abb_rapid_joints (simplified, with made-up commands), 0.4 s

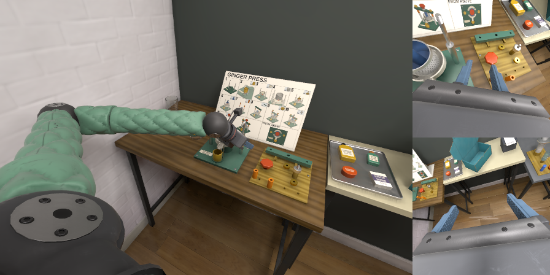R joints -19 62 66 137 -90 90 16, 464 -550 417, 74 20 -65, 21 -98 -6, 110. L joints 55 76 -65 129 -134 49 46, 705 339 143, 71 -25 -66, -33 -95 1, 40. Torso joints 724. Base. Head 41 35. Camera 123 57 613, 62 53 -58, 65 -76 0
T_ROB_R: MoveAbsJ [-18.8,62.4,65.5,137.0,-89.5,90.0,15.9], v10, fine, tool0;
T_ROB_R: g_MoveTo 110.0;
T_ROB_L: MoveAbsJ [55.2,76.1,-65.0,129.2,-134.3,48.5,45.7], v10, fine, tool0;
T_ROB_L: g_MoveTo 40.3;
Set_torso [723.8];
Set_base [0.0,0.0,0.0];
Set_head [40.7,35.0];

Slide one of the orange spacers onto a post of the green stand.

T_ROB_L: MoveAbsJ [53.1,71.5,-68.2,132.7,-140.1,46.1,44.9], v300, fine, tool0;
Set_base [-0.1,0.0,0.0];
